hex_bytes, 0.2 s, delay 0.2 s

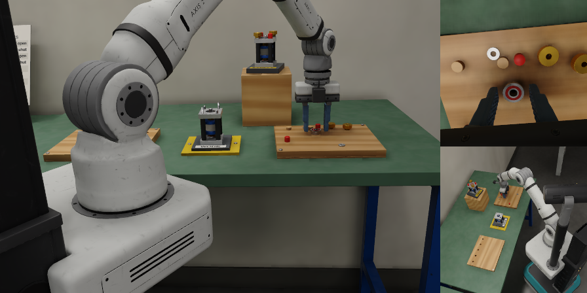R 245 343 1125, 0 100 0, 100 0 -8, 42. Base. Camera 383, -1 33 95, 100 4 0

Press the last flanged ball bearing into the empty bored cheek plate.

8028027FD800800800FB3800800800
